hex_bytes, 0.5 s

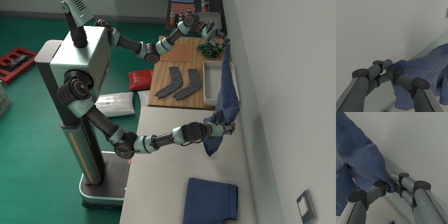R 295 905 730, 81 38 45, 57 -34 -75, 0, tips 0 -8 146, 12 3 147, -12 4 148. L 313 760 1151, 76 30 -57, -65 28 -71, 0, tips 0 -2 144, 12 -7 149, -12 -8 142. Base. Camera 1336, 1 74 67, 100 -1 0

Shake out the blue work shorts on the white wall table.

800800800800800800FFA800800800800800800800800800800800800800800800FFF800800800800800800800800800800800800
